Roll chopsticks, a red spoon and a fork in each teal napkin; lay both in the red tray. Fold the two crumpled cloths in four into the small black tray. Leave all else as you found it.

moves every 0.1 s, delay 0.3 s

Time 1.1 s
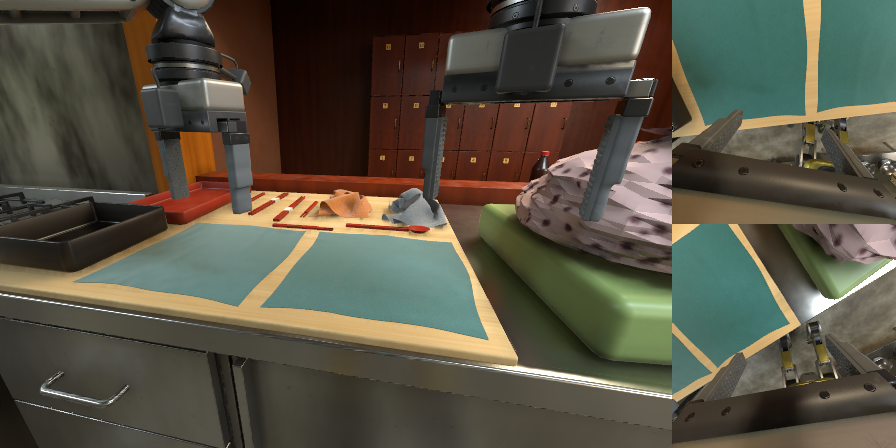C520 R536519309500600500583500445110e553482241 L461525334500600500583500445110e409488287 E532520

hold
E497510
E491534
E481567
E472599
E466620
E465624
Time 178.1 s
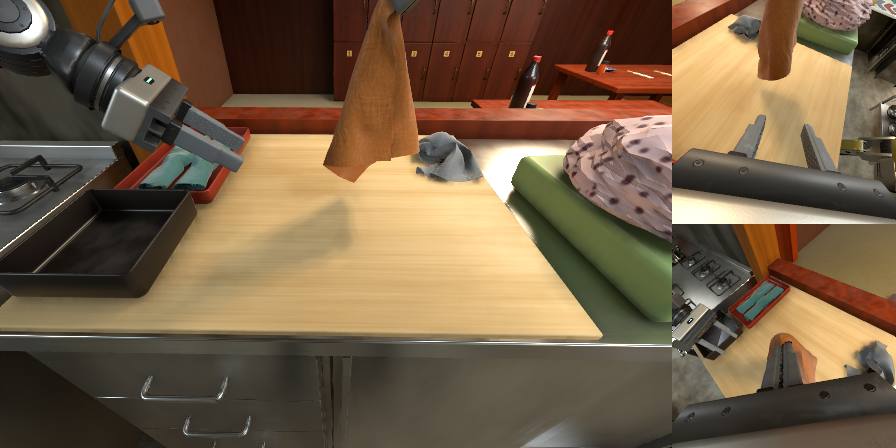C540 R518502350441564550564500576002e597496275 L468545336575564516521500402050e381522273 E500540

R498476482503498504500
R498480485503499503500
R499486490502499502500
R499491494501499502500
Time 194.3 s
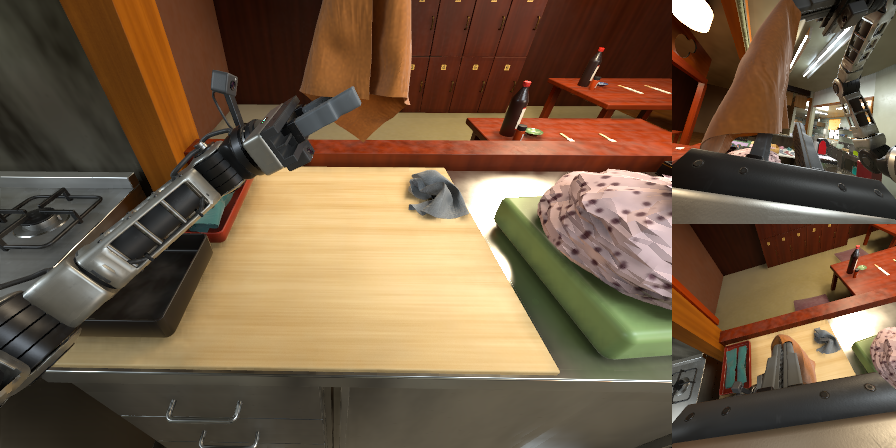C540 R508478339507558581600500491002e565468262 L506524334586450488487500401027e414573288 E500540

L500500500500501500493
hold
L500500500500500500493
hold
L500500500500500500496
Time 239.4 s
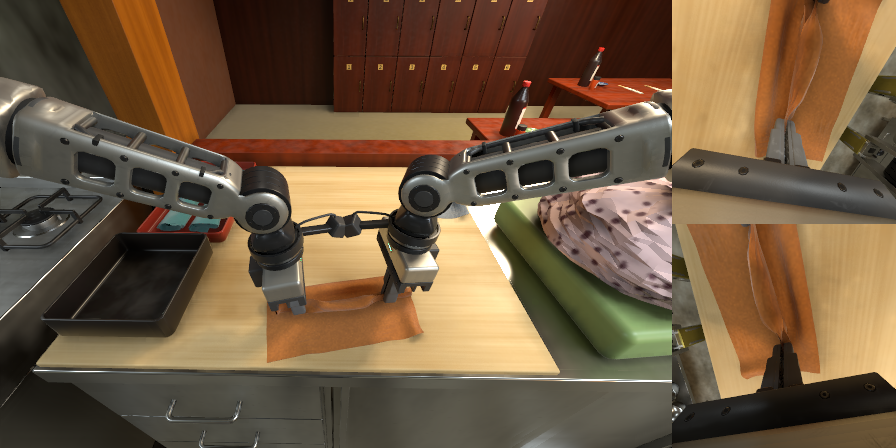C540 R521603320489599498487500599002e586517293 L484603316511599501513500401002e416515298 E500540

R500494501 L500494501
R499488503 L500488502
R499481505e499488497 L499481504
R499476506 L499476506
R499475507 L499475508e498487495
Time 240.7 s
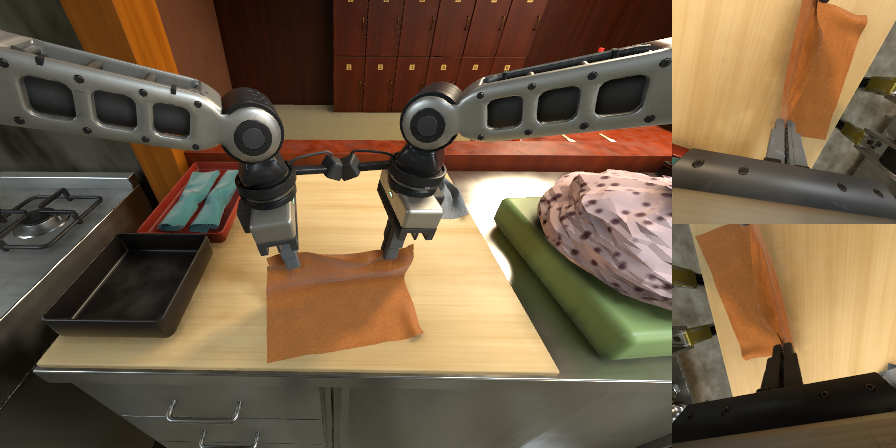C540 R520580330489599504490495599002e585507291 L483580326510599507510506401002e414506294 E500540

R497480517504503500500 L497480520504503500500e502494498
R497482517504503500500 L497482521504502500500
R497483517504503500500 L497483521504502501500
R497484517504503500500 L497484521504503501500
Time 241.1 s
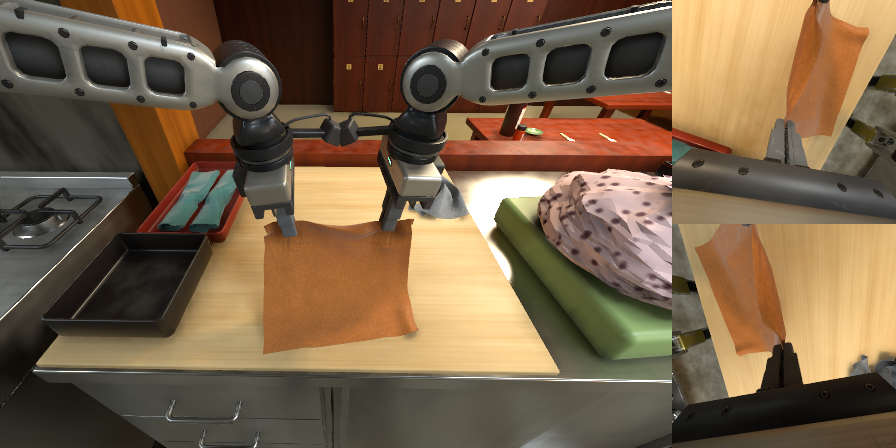C540 R519572336489599510493490599002e583504290 L482572333510599511507511401002e414503293 E500540

R497485518504502500500 L497485521504503500500
R497486520504503500500 L496486523504503500500
R496486521504503500500 L496486525504503500500
R496486522504503500500 L496487525504503500500e507498502
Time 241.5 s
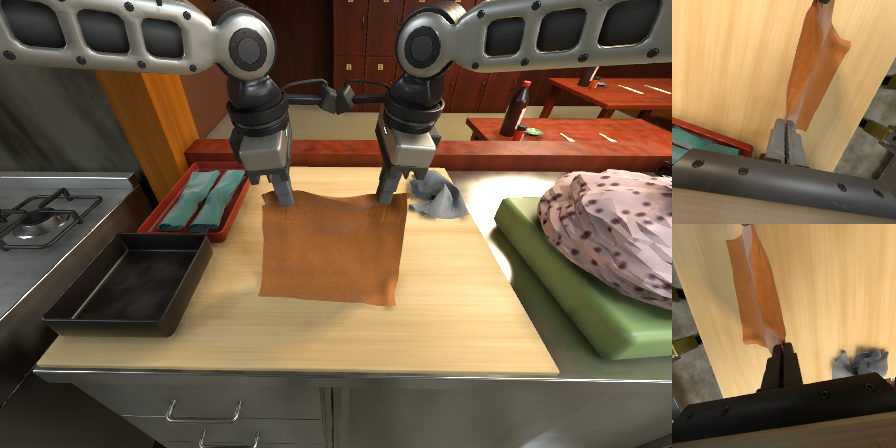C540 R518564344489598516498483599002e580502290 L481564343510598517502517401002e416502293 E500540

R496487521504503500500 L496487525504503500500
R497489519504503500500 L497488523504503500500
R497491516503502500500 L497491519503502500500
R498494512502502500500e491497501 L498493514503501500500
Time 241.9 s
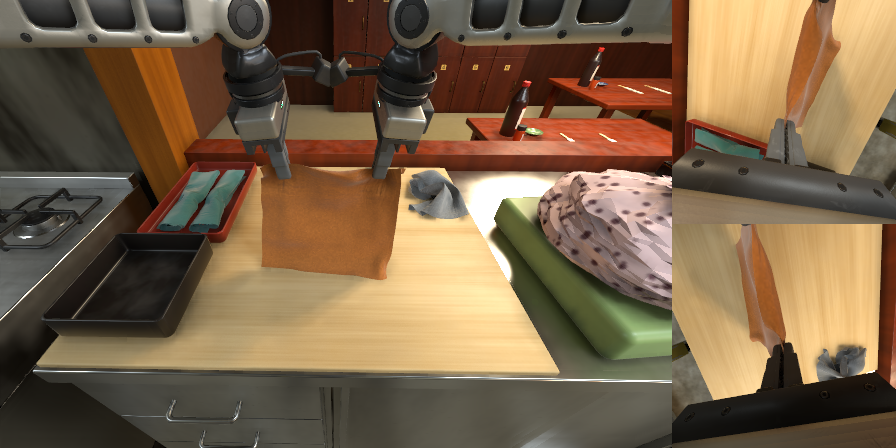C540 R517558353490597522502478598002e575501292 L479558354511597522498522403002e419502294 E500540

R498496507 L499496509502501500500
R499497504 L499498504
R500499501
L500500500
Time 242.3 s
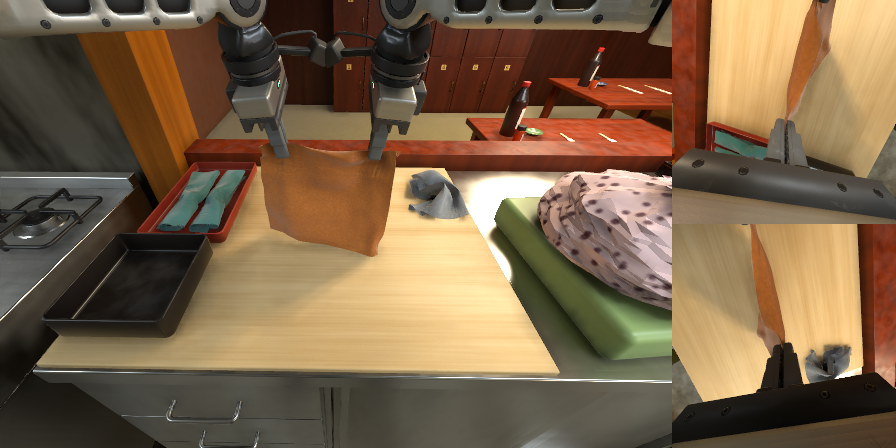C540 R516555359491596526505475597002e571501293 L478555361512596525495526404002e421503296 E500540

hold
hold
hold
hold
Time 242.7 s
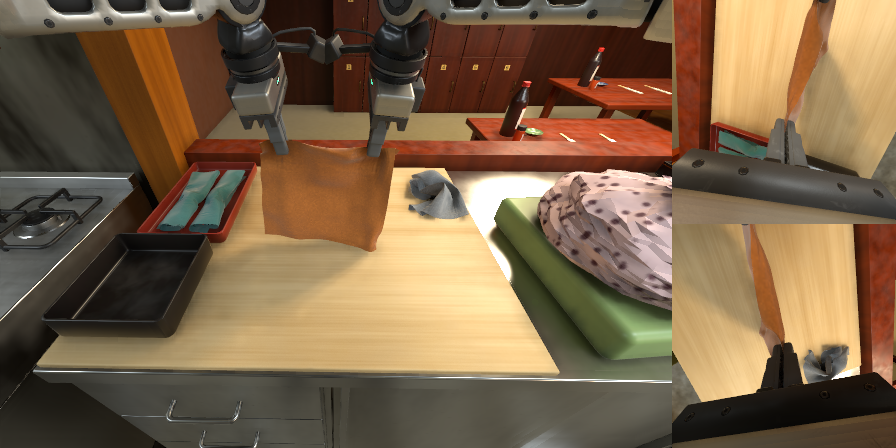C540 R516555359491596526505475597002e571501293 L478555361512596526495526404002e421503296 E500540

hold
hold
hold
R500497496 L500500496499500500500
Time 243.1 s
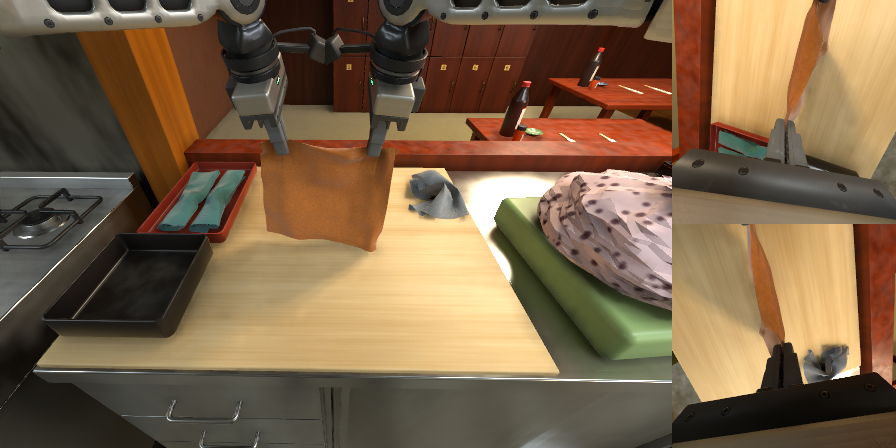C540 R516555359491596526505475597002e571501293 L478555361512596526495526404002e421503296 E500540

R500494491498500500500 L500499491498500500500
R499492486497500500500 L499498486497500500500
R499493483496500501500 L499499483496500500500
R500497482495500501500 L499501482495500500500
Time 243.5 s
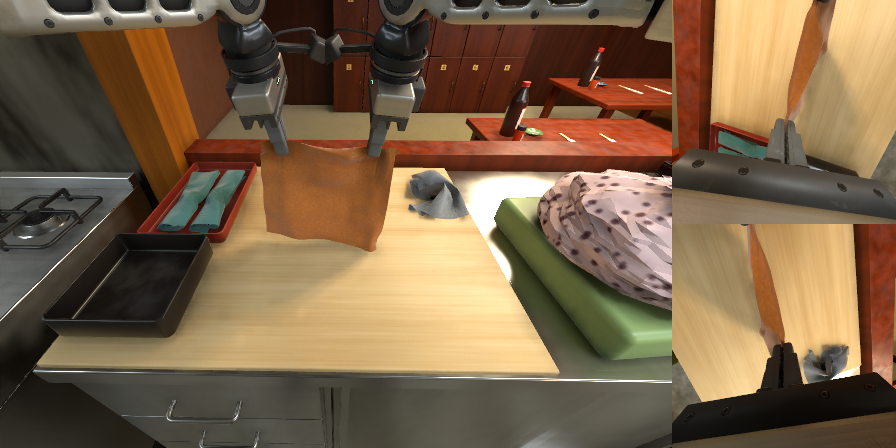C540 R516554357491597525505476597002e571500292 L478555359512596524495525403002e420503295 E500540

R500502481495500500500 L500503481495500500500e494496495
R499507479496500500500 L500507479495500500500
R499509478496500500500e507497496 L499509478496500500500
R499510479495500500500e506498496 L499511479496500500500
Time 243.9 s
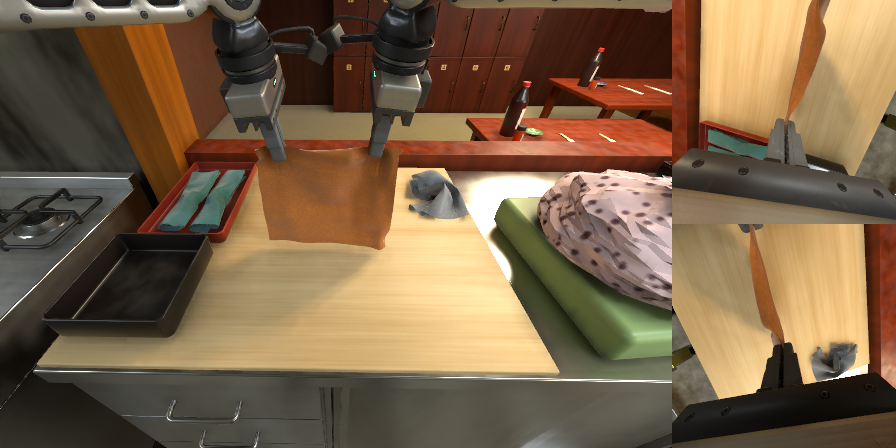C540 R515552349490598518505482598002e574499291 L478555351512598518495519402002e417502294 E500540

R499511480495500500500 L499511480496500501500
R500512481496500500500 L499512482495500501500
R500513481496500500500 L500512482495500500500
R499514482496500500500 L500513482496501500500
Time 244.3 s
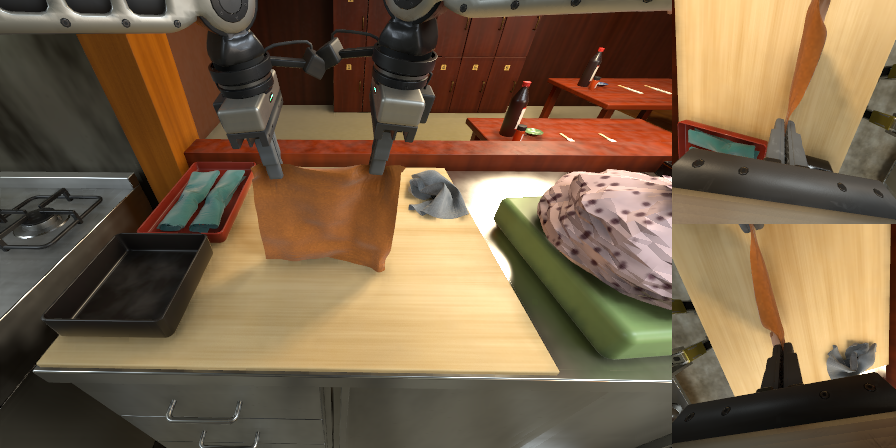C540 R515556341490599513505487599002e577498290 L477558343511598513495514401002e414502292 E500540

R499514483496500500500 L499514483496500500500
R500515483496500500500 L499515484496500500500e496501499
R500515483496500500500 L500515484496500500500
R500516483496500500500 L500514485497500500500
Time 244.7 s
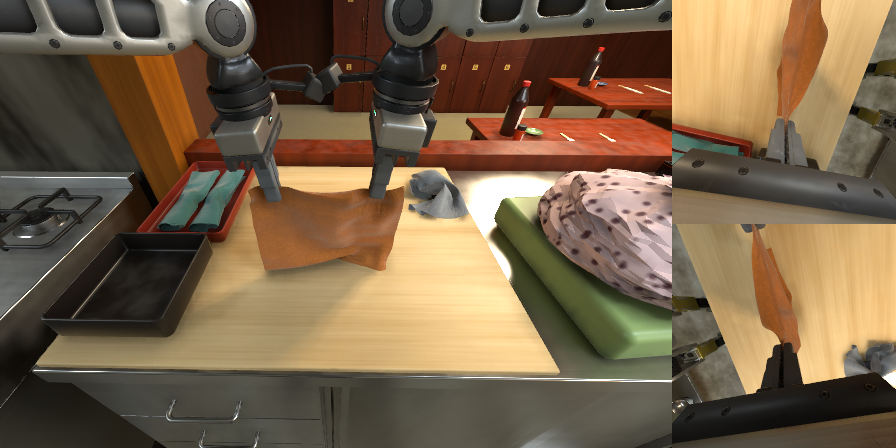C540 R514562333490599507505494600002e580499289 L477565335511599506495507400002e411504292 E500540

R500516484496500500500e503503500 L499516485496500500500
R500517485496500500500e502502500 L499517485496500500500
R499517485496500501500 L500517485496500500500
R499517484496500500500 L500517485496500500500
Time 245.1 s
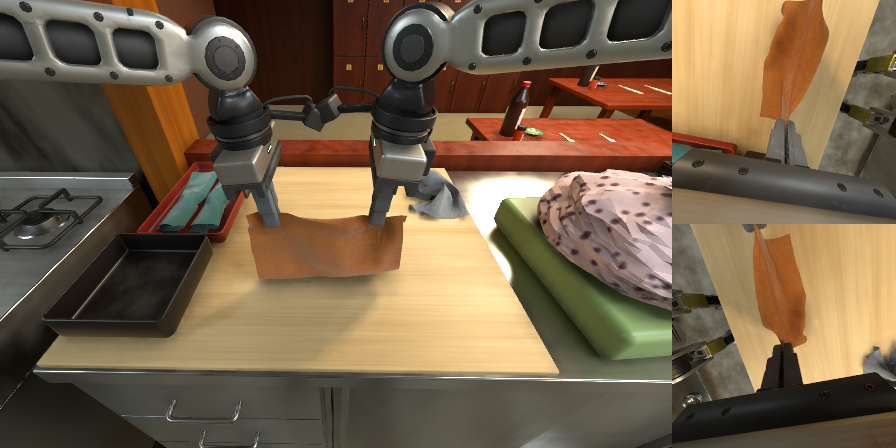C540 R514568326490599502505499600002e581501290 L476571329510599501495502400002e409505292 E500540

R499517485497500500500 L500517486496500500500
R499516486497500500500 L499516487497500500500
R500515487496500500500 L499515487497500500500
R500516486496500500500 L500515486496500500500
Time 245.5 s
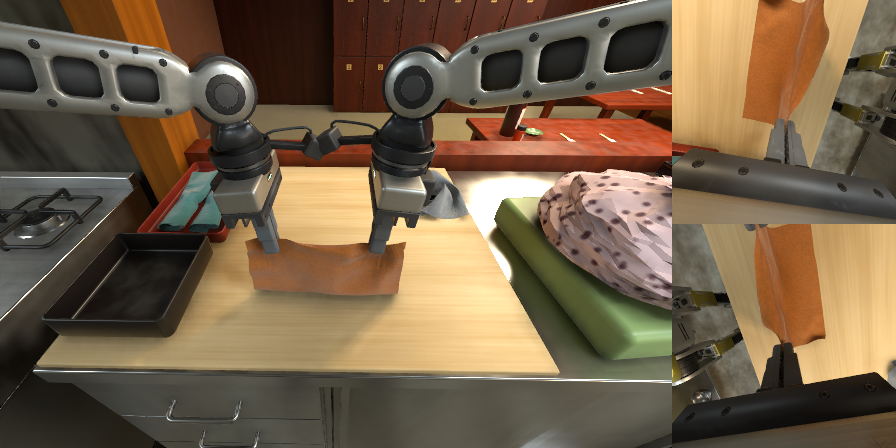C540 R513577319490599496505505600002e582504290 L476579322510599495495495400002e408508292 E500540

R500516485496500500500 L500515487496500500500e499504501
R500515486497500500500 L500514487496500500500
R500514487497500501500 L500512488497500500500
R500510490497500501500e499502501 L500510490498500500500
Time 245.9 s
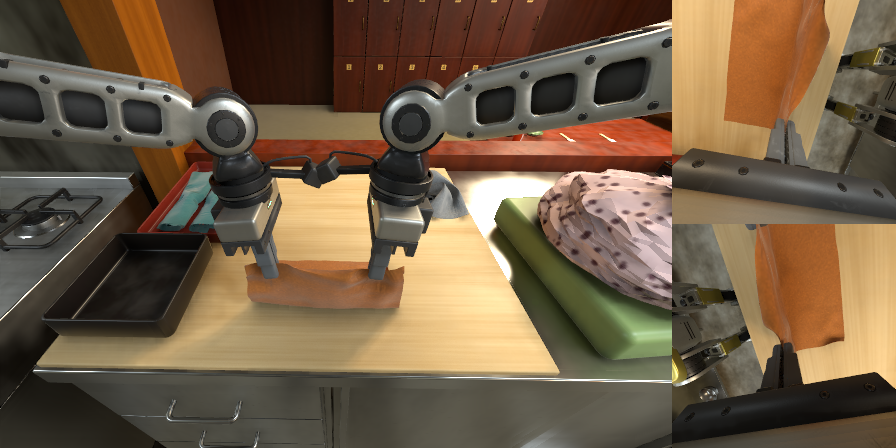C540 R513583313489599491505510599002e582507292 L476585317510599490495491401002e407511293 E500540

R500507493498500500500e498500501 L500507493498500500500
hold
R500501499
hold
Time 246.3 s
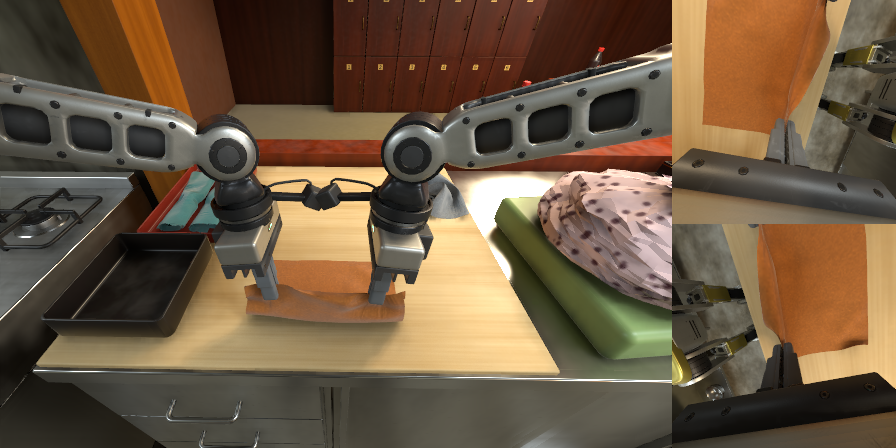C540 R513588308489598487505514599002e583508292 L476590312510598486495486401002e407512293 E500540

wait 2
R500498503501500500500 L499499502502500500500
R500496507503500500500 L499498505503500500500
R499495511505500500500 L500497509505500500500
R499495514506500500500 L500496511506500500500
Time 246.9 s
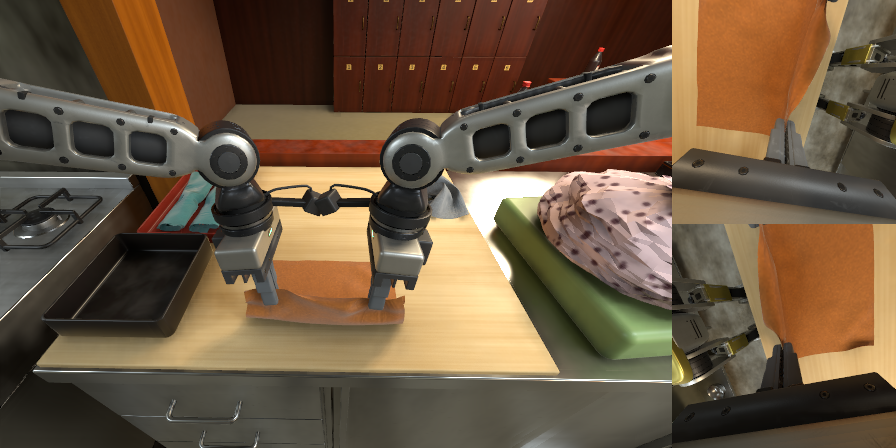C540 R513588308489598487505514599002e583508292 L476590312510598486495486401002e407512293 E500540

R500496516507500500500 L500497512507500500500
R501498516507500500500 L500499513507500500500
R501502516507500499500 L500501514507500500500
R500504517507500499500 L501503514507500500500
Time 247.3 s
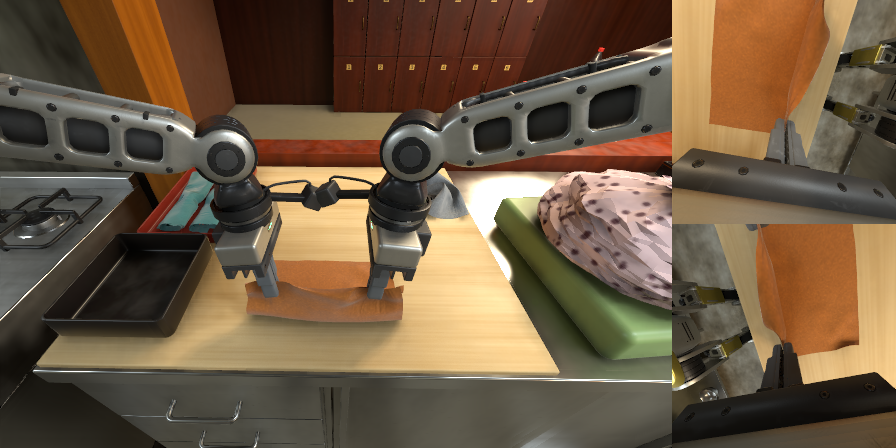C540 R513586314489599495505505600002e582507292 L476588316510599495495495400002e407511293 E500540

R500505517507500500500e495498501 L501504514507500500500e503498501
R500506516507500500500 L500505514506500500500e503498501
R501508515506500500500 L500506513506500499500
R500510513506500500500 L500509512506500499500
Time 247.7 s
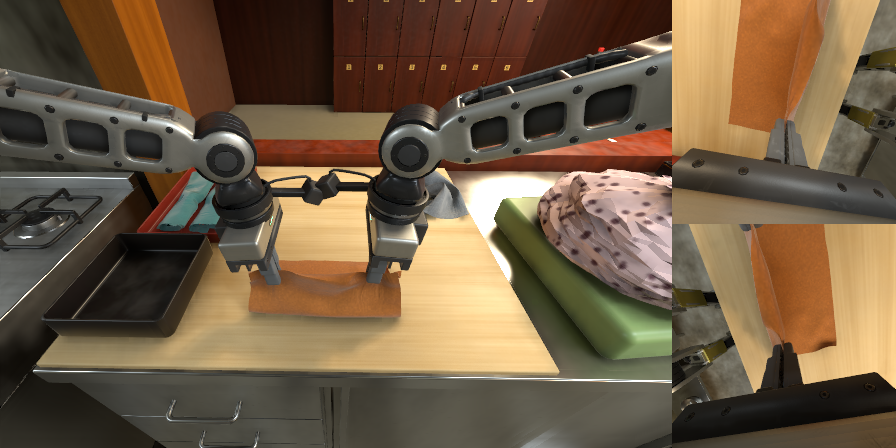C540 R513587320490599504505496600002e581506292 L476589321511599504495504400002e408511293 E500540

R500512512505500500500 L501510511506500500500
R500513511505500500500 L501510510505500500500
R501513510505500500500 L500511508504500500500
R501513508504500500500 L500511507504500500500
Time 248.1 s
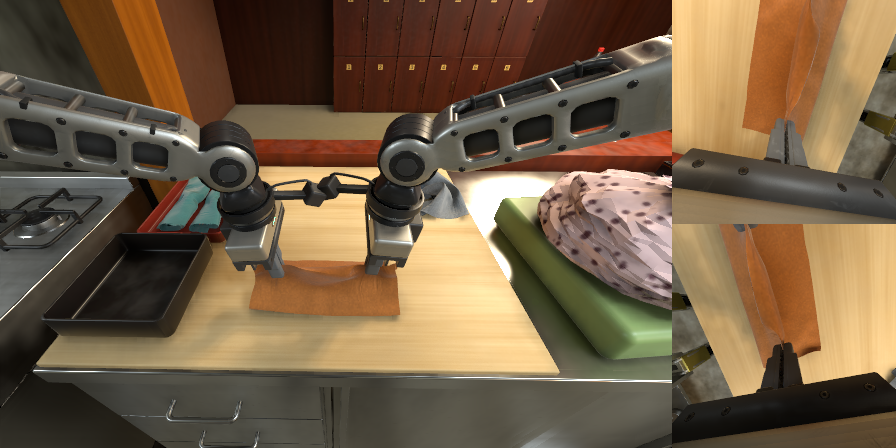C540 R514591326490599513505487599002e579507293 L476592327512599513495513401002e408512294 E500540

R500513507503500500500 L500510506504500500500
R500512506503500500500 L500510505503500500500
R500510505503500500500 L500509504502500500500
R500507503 L500506503502500500500
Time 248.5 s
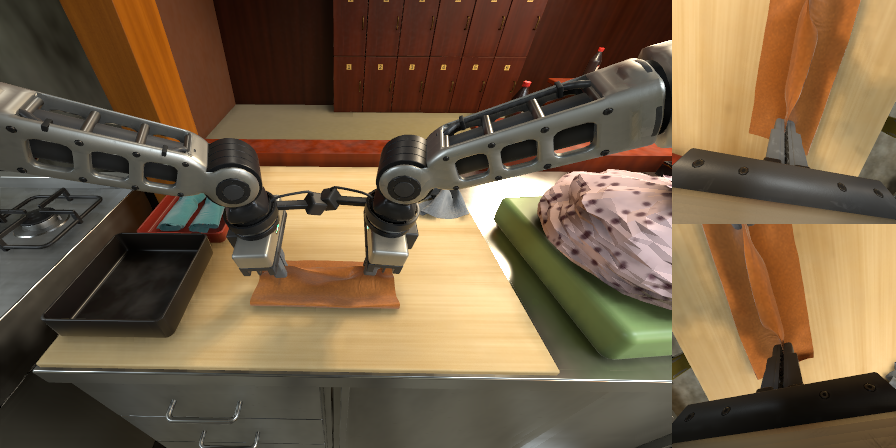C540 R514597330490598519505481598002e578510295 L476597330511598519495520402002e409514295 E500540

hold
hold
hold
R500499502500500500540 L500500501499500500540
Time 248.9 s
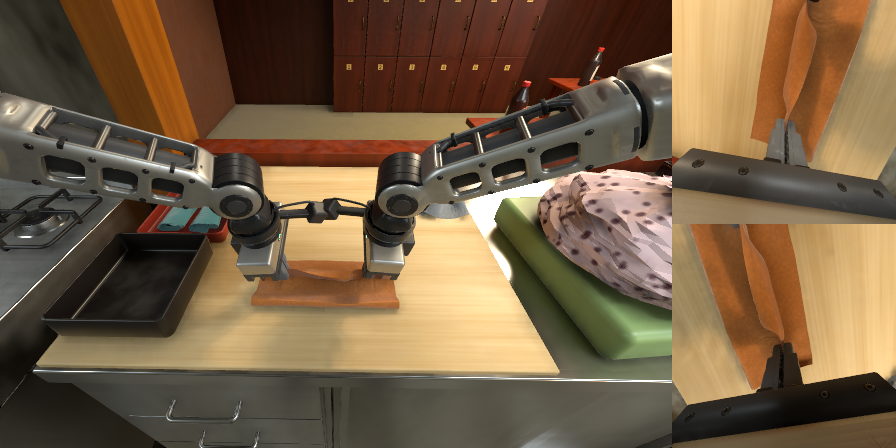C540 R514600332491597522505478597002e577512296 L476600332512597522495523403002e410515296 E500540

R500499503499500500540e498498500 L500499502498500500540
R500499503497500500540 L500498503497500500539
R500498503497500500500 L500498504497500500500
R500498503497500500500 L500499504497500500500
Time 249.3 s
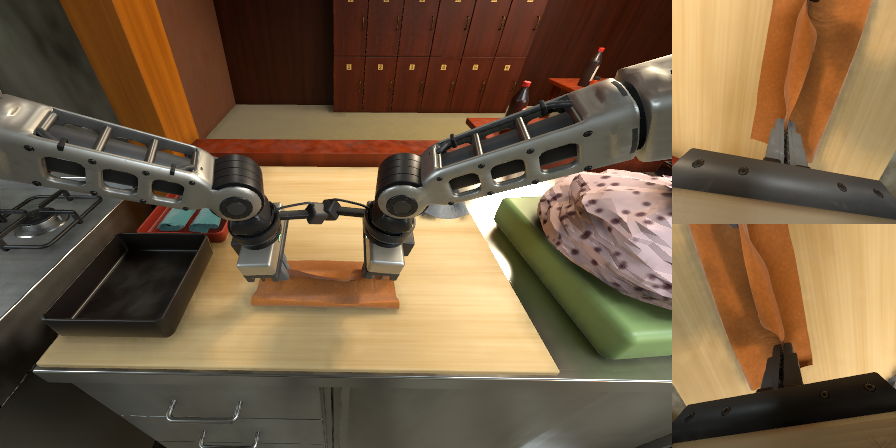C540 R514600333491597522505478597025e577511296 L476600332512597521495522403031e410515296 E500540

R501499503 L500499503
R500500502499500500500
hold
hold
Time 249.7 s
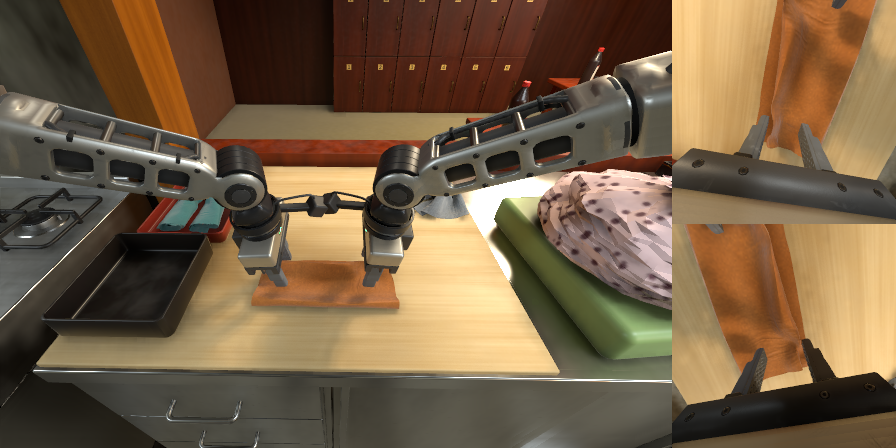C540 R514599334490598518505482598050e577512296 L476599334511598517495518402047e411516296 E500540

hold
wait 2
R496499500498500501500 L500499500497500499500
R491498500495500503500 L501498500495501498500
R486498501491500504500 L501498500491501496500e500504501
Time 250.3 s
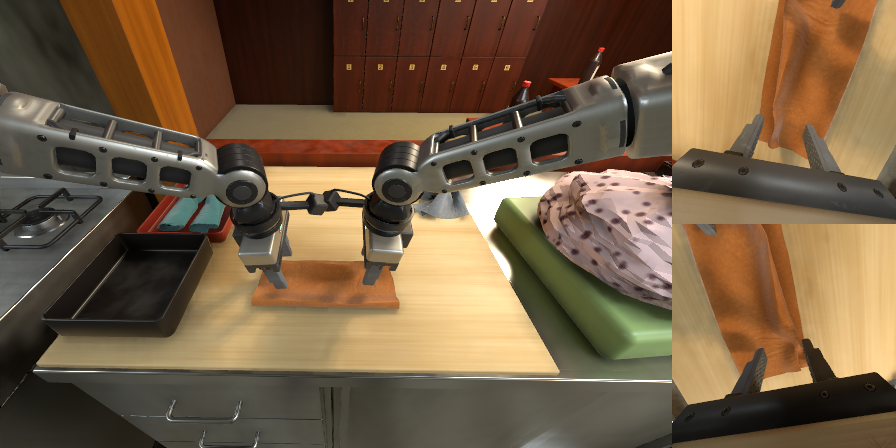C540 R514599334490598517505483598050e577512296 L477599334512598517495517402055e411516296 E500540

R482497501489500505500 L500498500488500496500
R480497501487500505500 L500498500487500496500
R481497501486500505500 L500498499486500496500
R487497500486500504500 L500498498486500497500
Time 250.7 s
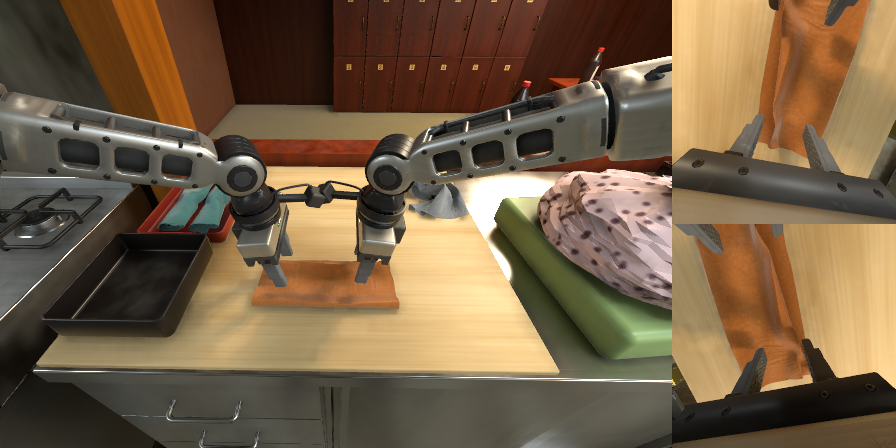C540 R507598335484599504506497600050e575516298 L477598334516599502495503400055e410518297 E500540

R493498498487500503500 L500499497486500498500
R497500494488500502500 L501500493487500499500
R499501490489500501500e494505502 L500500490489500500500
R499501486493500500500e499500500 L499501486494500500500
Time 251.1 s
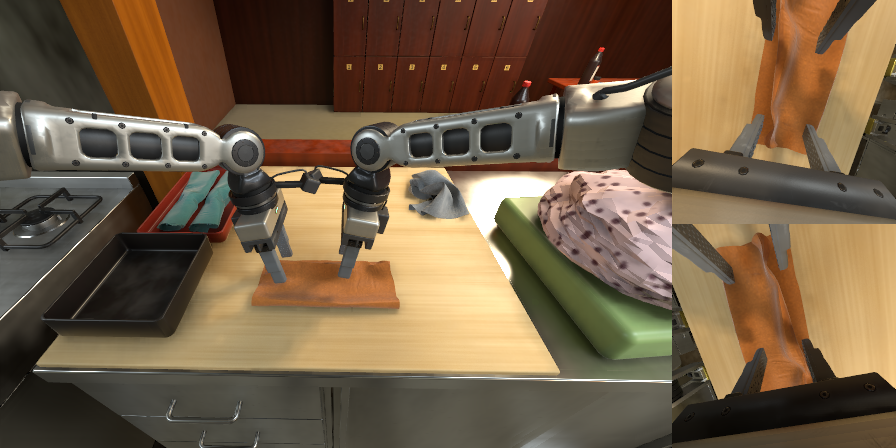C540 R503597335479597486505515599050e570524301 L477598333520597484495485401055e412523299 E500540

R499500485 L499501484498500500500
R500502486 L499501486
R500503491500500500500 L500502491
R500505496 L500504496
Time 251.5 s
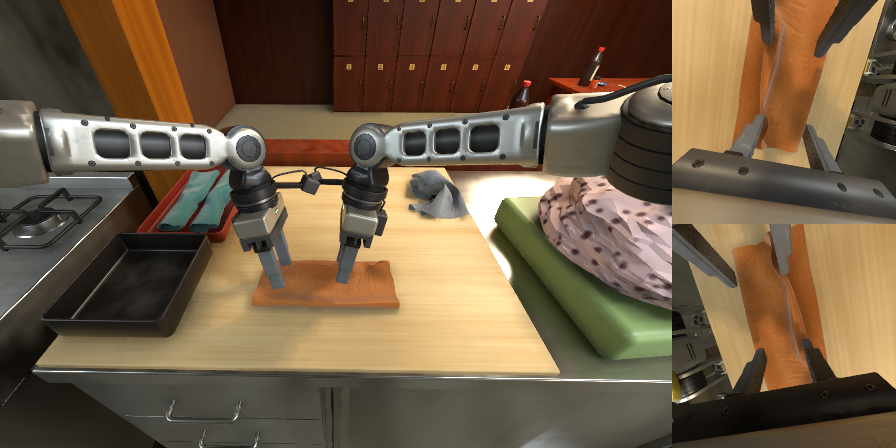C540 R502598329478594476505526596050e569525301 L477598328520594474495475403055e412524299 E500540

R500505498 L500505499e502499501
R500505499 L500504500
R500504500 L500502500
L500502500
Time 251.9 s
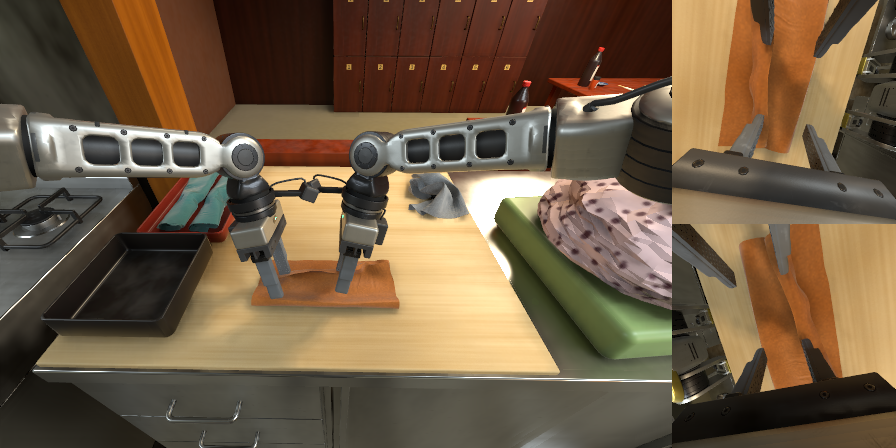C540 R502599327478594476505526596050e570525301 L476599325520594474495474403055e411524298 E500540

hold
L500500500
hold
hold
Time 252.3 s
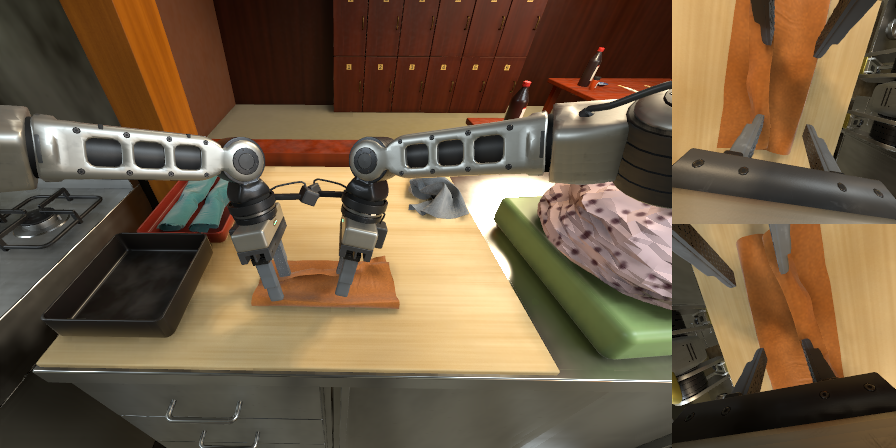C540 R502600327478594476505526596050e570526301 L476600325520595474495475403055e411524298 E500540

R500500501 L500501501
R500501502 L500501503
R500502503 L500502505
R501502504 L500502506
R501502506 L500502507
R500502507 L501501508
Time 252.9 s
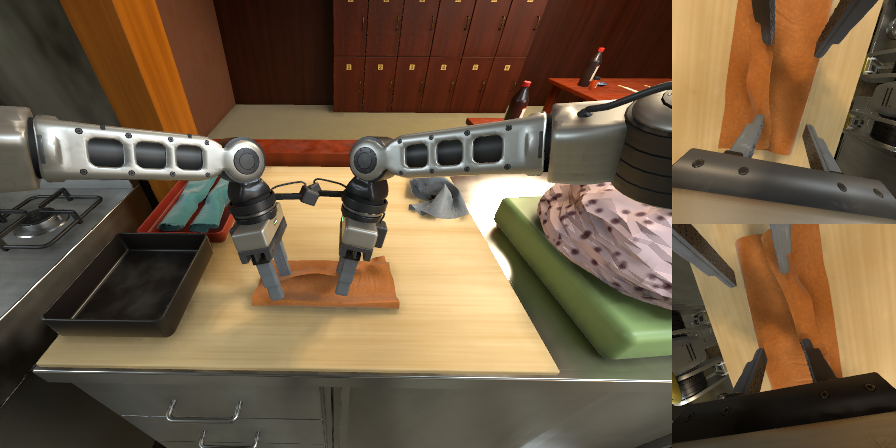C540 R502601328478594476505526596050e570526301 L476601327520595474495475403055e412525299 E500540

R500501507 L501501510
R500501507 L500501511
R500501507 L500500510
R500500507 L500500509
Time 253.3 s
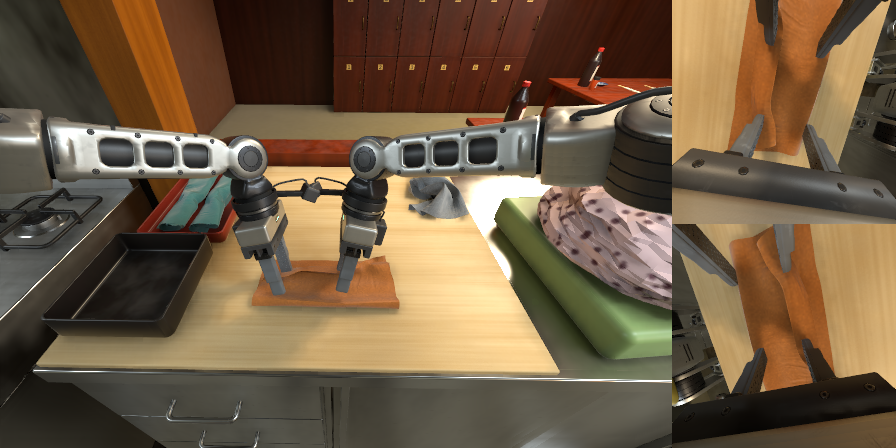C540 R502601330478594476505526596050e569527301 L477601330520595474495475403055e414526300 E500540

R500500506 L500500509
R500500505 L501501508
R500500505 L501501506
L500500505
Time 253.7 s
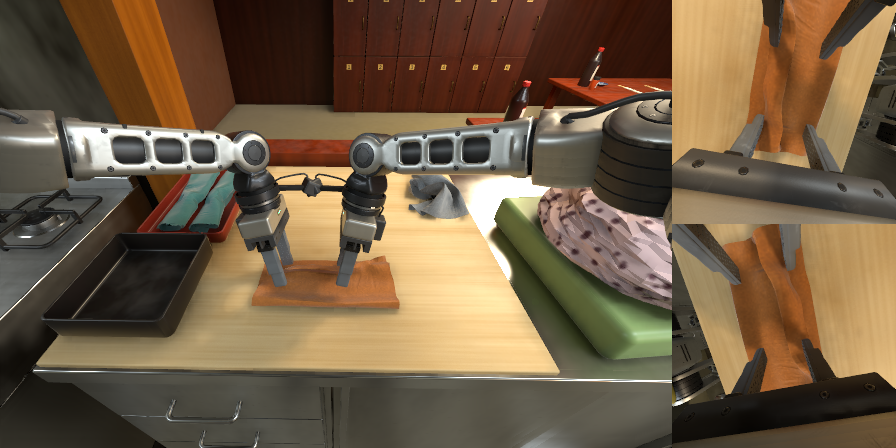C540 R502602333478594476505526596050e567529302 L477601334520594474495475403055e416528301 E500540

R500501501
hold
hold
hold
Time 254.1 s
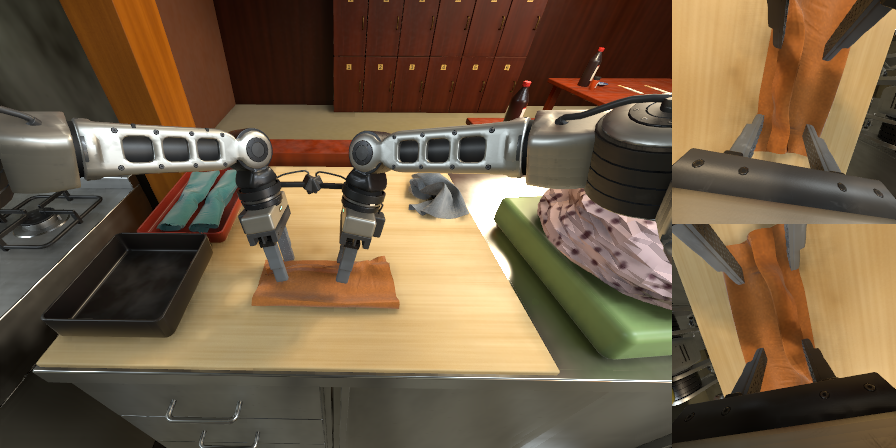C540 R502602334478594476505526596050e566529302 L477601336520595474495475403055e417528301 E500540

R503494501501501500500 L500495500501498501500
R508488501503502501500e511487497 L500489500502496501500e497488498
R513482501504504501500 L501483500504494501500
R517478502505506502500 L501481499505493501500
R518478503505506502500 L501483499505492501500
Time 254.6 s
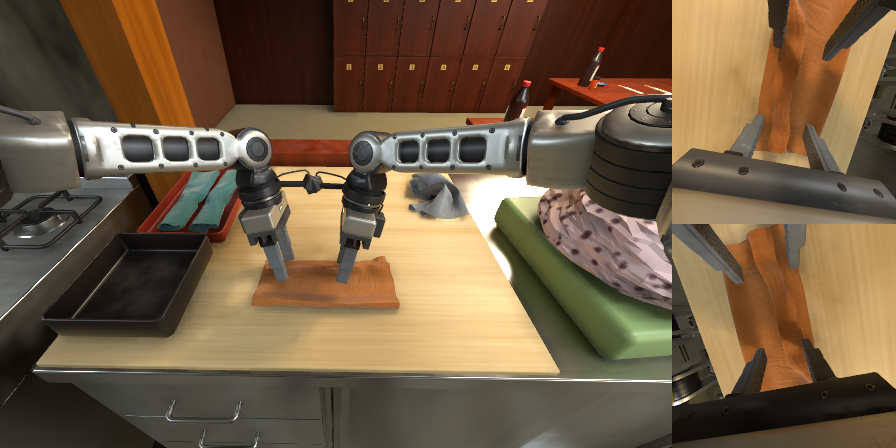C540 R503600335477595477506525597050e569527301 L477600336520595475497475403055e417526301 E500540

R518481503505506502500 L502487500504491501500
R518484503504507501500 L502491500503490502500
R518485504503508501500 L503493498503489503500
R519487504503508501500e519489489 L504494497503488503500
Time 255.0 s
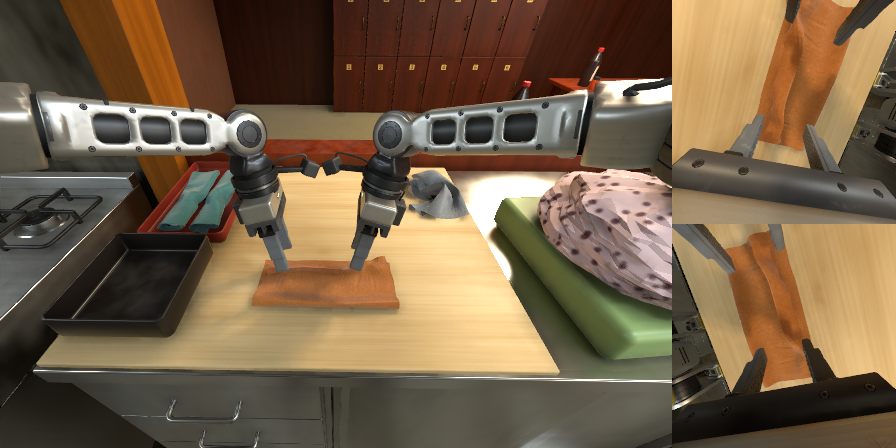C540 R510592335474595486513518597050e579520297 L477593336521597484508482402055e413520299 E500540

R520488504503509502500e519489488 L505495497502487503500
R521488505503510502500 L506496497501486503500
R521488506503511501500 L507496497501486503500e507487499
R521489507503511501500 L507496497501485504500
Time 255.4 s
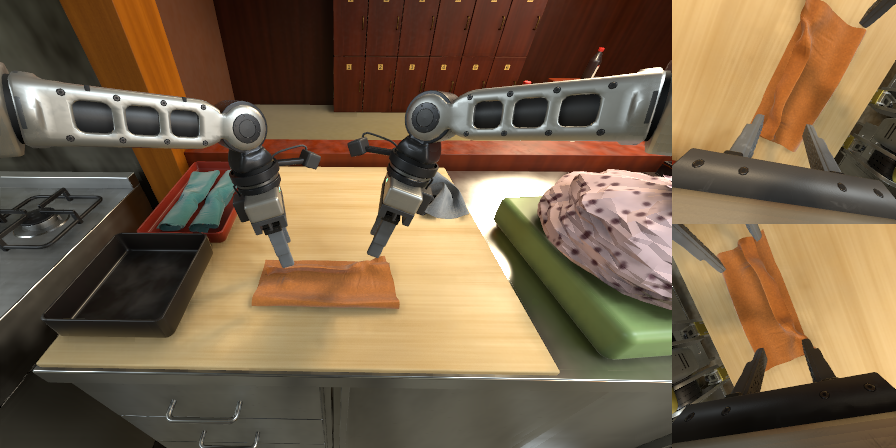C540 R518585337471596495524513596050e588516292 L479590335519598492525487404055e413516297 E500540

R521490506503511501500 L507497497501485504500
R521491506503511501500 L507498496501485504500
R520491507503510501500 L507498496500484503500
R519492507502510501500 L507498497500485503500
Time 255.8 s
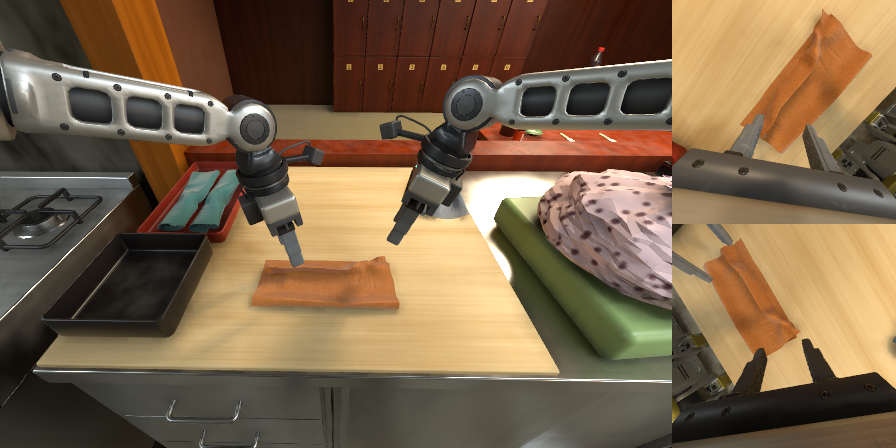C540 R528580339469595504540509591050e596513286 L482588334515599498546491412055e417510297 E500540

R518493507502510501500 L506499498500485503500
R517495507502510500500 L506500498499485503500e513491500
R517495507502510500500e508496491 L506500498499485502500
R516495507503509500500e507495491 L507500498500484502500
